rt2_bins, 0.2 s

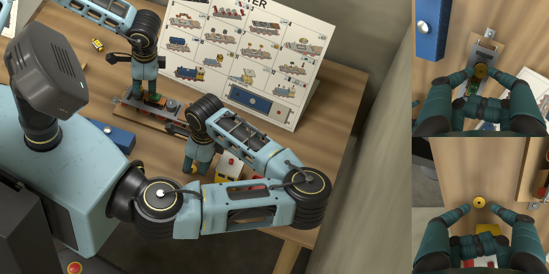R 352 -172 42, 0 0 -100, 98 17 0, 32, tips 19 -24 131, 19 24 131, -19 -19 81, -19 12 105. L 440 44 92, 0 0 -100, 87 50 0, 18, tips 18 18 131, 19 -16 131, -19 19 81, -19 -12 105. Base. Camera -388 -540 1459, 48 24 -84, 52 -85 6

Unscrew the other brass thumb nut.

0 128 128 128 128 128 128 181 128 128 128 128 128 128 128 128 128 128 128 128 132 133 128 127 127 207 247 128 128 128 128 128 128 128 128 128 128 128 128 128 128 128
